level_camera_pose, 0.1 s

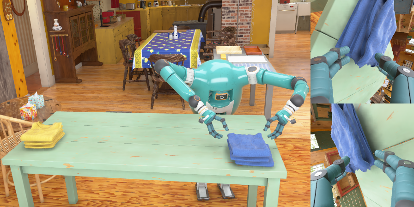R 336 796 1615, 59 60 -54, -46 80 38, 51, tips 0 -34 146, 12 33 147, -12 34 147. L 580 793 1586, -71 63 -33, -57 -78 -27, 51, tips 0 35 146, 12 -34 147, -12 -33 147. Base. Camera 1661, -2 35 94, 100 4 0
R584699654559560446454580538051t500500500i500500500m500500500 L645698646429563467443422473051t500500500i500500500m500500500 B500500500

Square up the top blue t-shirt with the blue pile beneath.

R584699651559560446454580538056t500497500i500502500m500503500 L647696646435567464442426466056t500503500i500498500m500497500
